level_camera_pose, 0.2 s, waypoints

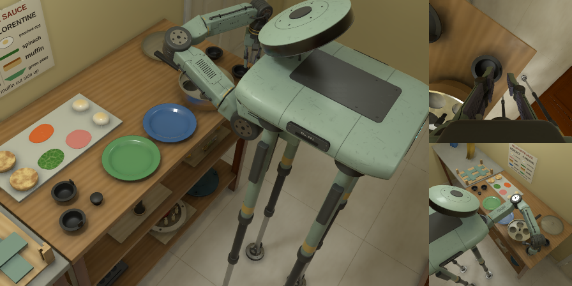R 254 1145 1459, 0 100 0, 100 0 -9, 26. Base. Camera 1226, 7 75 66, 100 -9 0
R564786615500600500600500491026 B500500500

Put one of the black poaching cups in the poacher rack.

R564788615
